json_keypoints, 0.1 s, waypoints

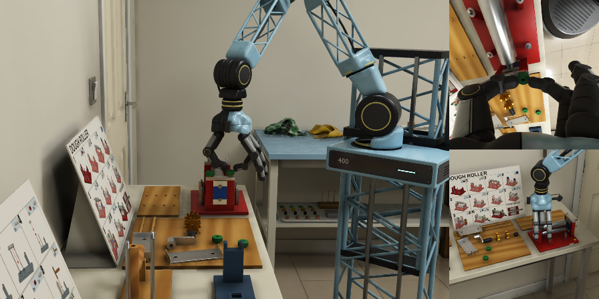R 515 -248 996, 0 0 -100, -44 90 0, 16, tips 0 -22 158, 30 95 176, 0 17 160, -30 95 176. Base. Camera 1805 713 1404, -78 -59 -21, -61 79 2
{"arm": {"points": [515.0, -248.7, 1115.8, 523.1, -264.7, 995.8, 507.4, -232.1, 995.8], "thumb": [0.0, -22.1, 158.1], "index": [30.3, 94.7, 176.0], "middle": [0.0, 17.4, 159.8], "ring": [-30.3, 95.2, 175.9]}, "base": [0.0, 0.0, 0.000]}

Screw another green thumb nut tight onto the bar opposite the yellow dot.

{"arm": {"points": [516.4, -248.1, 1113.9, 514.8, -258.3, 993.9, 518.5, -237.7, 993.9], "thumb": [0.0, -13.9, 154.0], "index": [30.3, 94.6, 175.9], "middle": [0.0, 2.2, 152.1], "ring": [-30.3, 94.2, 175.8]}, "base": [-0.8, -0.1, 0.000]}
